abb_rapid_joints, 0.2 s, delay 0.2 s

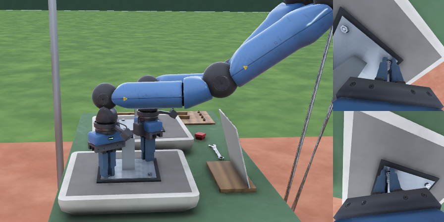R joints -31 40 51 0 -92 -9, 580 84 89, 0 0 -100, -64 77 0, 12. L joints 1 46 41 0 -87 -51, 681 227 89, 0 0 -100, 76 65 0, 12. Torso joints 726. Base. Camera 428 1442 587, 7 -97 -25, -100 -7 1
T_ROB_R: MoveAbsJ [-30.9,40.5,51.4,0.1,-91.8,-8.6], vmax, fine, tool0;
T_ROB_R: g_MoveTo 12.0;
T_ROB_L: MoveAbsJ [1.0,46.2,40.9,-0.1,-87.3,-50.8], vmax, fine, tool0;
T_ROB_L: g_MoveTo 11.9;
Set_torso [726.2];
Set_base [0.0,0.0,0.0];

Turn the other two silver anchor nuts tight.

T_ROB_R: MoveAbsJ [-30.9,40.6,51.2,-0.2,-91.8,43.9], vmax, fine, tool0;
T_ROB_R: g_MoveTo 0.0;
T_ROB_L: MoveAbsJ [1.2,46.4,40.3,0.1,-87.1,-99.3], vmax, fine, tool0;
T_ROB_L: g_MoveTo 0.0;
Set_base [0.2,0.1,0.0];
